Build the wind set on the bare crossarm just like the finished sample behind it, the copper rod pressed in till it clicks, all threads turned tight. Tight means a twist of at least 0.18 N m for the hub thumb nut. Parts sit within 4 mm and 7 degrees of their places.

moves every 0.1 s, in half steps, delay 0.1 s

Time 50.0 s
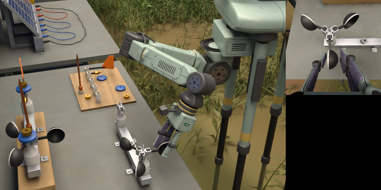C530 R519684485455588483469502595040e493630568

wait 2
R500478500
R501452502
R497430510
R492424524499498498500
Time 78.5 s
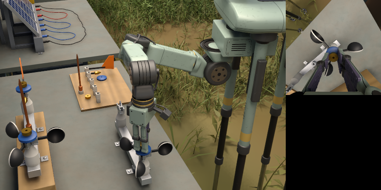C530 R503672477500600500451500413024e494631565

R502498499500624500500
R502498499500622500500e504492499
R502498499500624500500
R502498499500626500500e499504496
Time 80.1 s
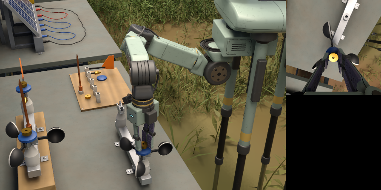C530 R502673477500600500582500557024e497623566

R501500497500528500500e496510495
R500500500
hold
hold
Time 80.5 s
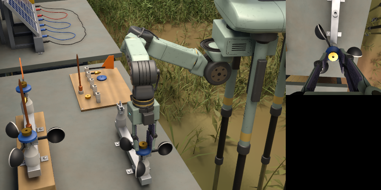C530 R503672477500600500593500537034e497625566

hold
R500500500500450500500
R500500500500400500500
R500500500500380500500
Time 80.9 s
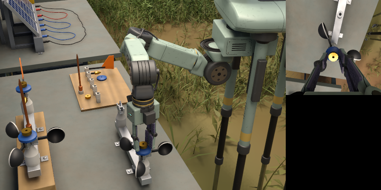C530 R503672477500600500581500558034e496625566

R500500500500376500500
R500500500500374500500
R500500500500380500500e491532486
R500500500500376500500
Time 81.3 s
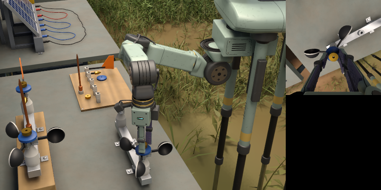C530 R503672477500600500506500600034e494631565

R500502500500376500500
R502500499500376500500e499508496
R502500499500378500500e502494499
R500500500500376500500
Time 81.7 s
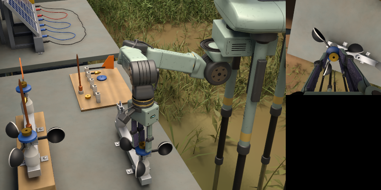C530 R503672477500600500426500567034e493636563

R500500500500374500500
R500500500500376500500e502496499
R500500500500378500500
R500498500500374500500e501494504
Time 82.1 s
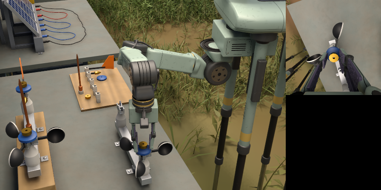C530 R503673477500600500401500484034e493636563

R500500500500376500500e501494502
R500500500500376500500
R501500502500378500500e498506501
R501502502500378500500e501494502
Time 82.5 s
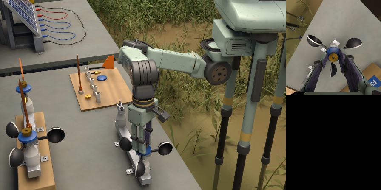C530 R503672477500600500452500412034e493636563

R498500501500376500500
R500498500500376500500
R500500500500386500486e503494501
R500502500500426500500
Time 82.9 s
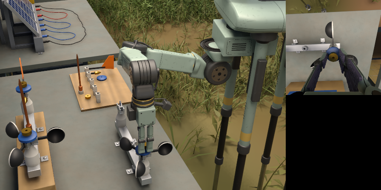C530 R503672477500600500537500407034e492637563

R500500500500470500500
R500500500
R499500498500500500500
hold
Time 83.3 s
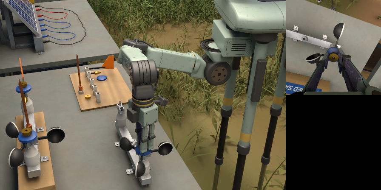C530 R503672477500600500558500418024e493635564

R499500498500510500500
R501500497500550500500
R501500497500596500500
R501500497500620500500
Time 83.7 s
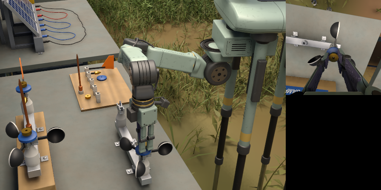C530 R503673477500600501537501407024e493635564

R501500497500626500500
R501500497501626502500e512464510
R501500497501626502500
R499500498501626502500e506484504
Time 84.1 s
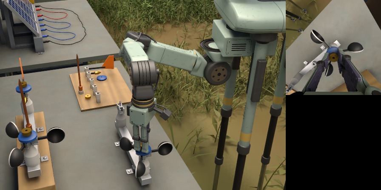C530 R503673477500600501450501413024e495629565

R499500498498622501500e501498502
R500500500498622501500e500500500
R500500500498624501500e498502501
R500500500500626500500
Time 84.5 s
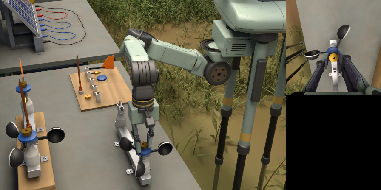C530 R503673477500600500401500485024e496627565

R500500500500624500500e499502498
R500500500500624500500
R500500500500624500500e499506496
R502500499500622500500
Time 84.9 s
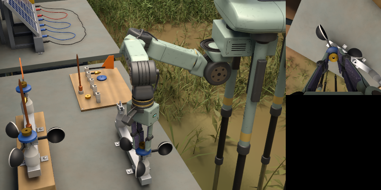C530 R502673477500600500427500568024e496626566

R502500499500624500500e499504498
R502500499500624500500e497504499
R502500499500624500500e499502498
R502500499500622500500e499502498
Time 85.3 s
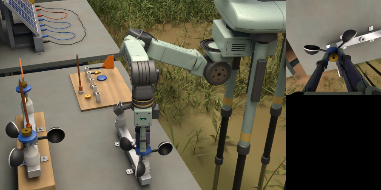C530 R502673477499600500508500600024e496627566

R502500499500622500500
R502500499500624500500
R502500499500616500510
R502500499498572501500e506488504
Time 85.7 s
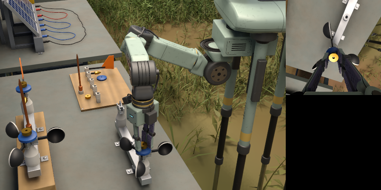C530 R502673477500600501582500557024e497624566

R500500500500530500500
R500500500
hold
hold
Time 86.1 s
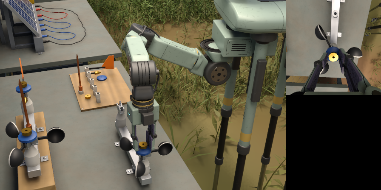C530 R502673477500600501593500537034e498622566

R500500500500448500500
R500500500500400500500
R500502500500378500500
R500500500500378500500
